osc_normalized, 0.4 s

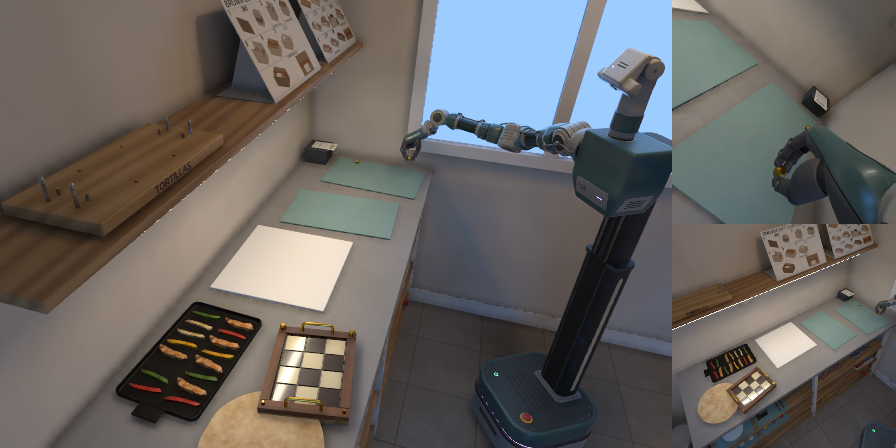R 343 -779 122, 1 1 -100, 87 -49 0, 10, tips 15 34 125, 24 59 125, 6 59 125, -10 43 56, -22 42 51. Base. Camera 1212 1041 1009, -24 -81 -53, -96 26 3

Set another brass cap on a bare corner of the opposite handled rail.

[-0.012, 0.000, 0.004, 0.000, -0.004, 0.000, 1.00, 0.000, 0.000, 0.000, 0.000, 0.000, 0.000, 0.000, 0.000, 0.000, 0.000, 0.000, 0.000, 0.000, 0.000, 0.000, 0.103, 0.001, 0.084]
